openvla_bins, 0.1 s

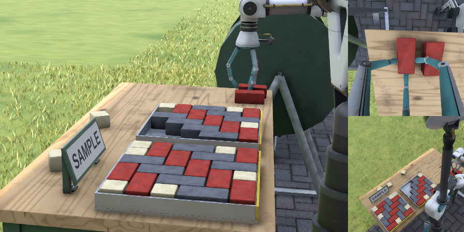R 261 -109 2124, -2 96 28, -60 21 -77, 50, tips 0 -32 198, 29 17 199, -24 14 198. Base. Camera 518, 2 -96 -28

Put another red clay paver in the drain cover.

127 123 124 129 125 127 50 128 128 128 128 128 128 127 129 129 128 128 128
